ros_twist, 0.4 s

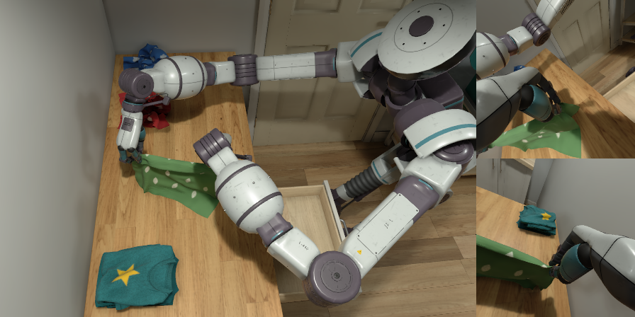R 919 -105 995, 0 0 -100, 49 87 0, 0, tips 22 43 153, 31 61 155, 5 63 154. L 643 -32 997, 0 0 -100, 24 97 0, 0, tips 25 -53 151, 30 -73 153, 7 -62 155. Base. Camera 801 720 2019, -17 -59 -79, -98 20 5

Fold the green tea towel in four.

right_twist: {linear: {x: -0.028, y: -0.115, z: -0.097}, angular: {x: 0.00, y: 0.00, z: 0.00}}
right_gripper: {position: 0.000}
right_thumb: {thumb_x: 0.000, thumb_y: 0.000, thumb_z: 0.000}
right_index: {index_x: 0.000, index_y: 0.000, index_z: 0.000}
right_middle: {middle_x: 0.000, middle_y: 0.000, middle_z: 0.000}
left_twist: {linear: {x: -0.028, y: -0.115, z: -0.097}, angular: {x: 0.00, y: 0.00, z: 0.00}}
left_gripper: {position: 0.000}
left_thumb: {thumb_x: 0.000, thumb_y: 0.000, thumb_z: 0.000}
left_index: {index_x: 0.000, index_y: 0.000, index_z: 0.000}
left_middle: {middle_x: 0.000, middle_y: 0.000, middle_z: 0.000}
cmd_vel: {linear: {x: 0.000, y: 0.000}, angular: {z: 0.000}}
